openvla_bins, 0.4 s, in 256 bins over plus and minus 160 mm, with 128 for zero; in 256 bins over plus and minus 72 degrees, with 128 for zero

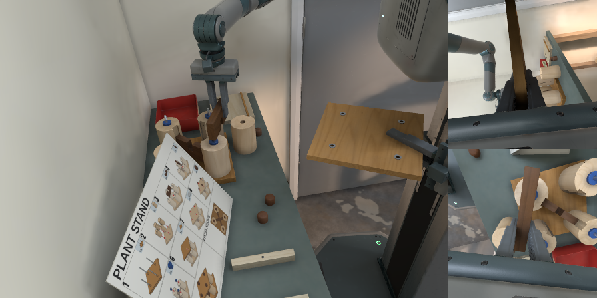R -11 -114 1026, 11 77 63, -96 -9 28, 21. L 426 -29 841, -53 -48 70, 12 77 63, 15. Base. Camera 768, -12 -77 -63

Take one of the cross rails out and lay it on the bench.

185 171 136 125 107 111 0 128 128 128 128 128 128 0 128 128 128
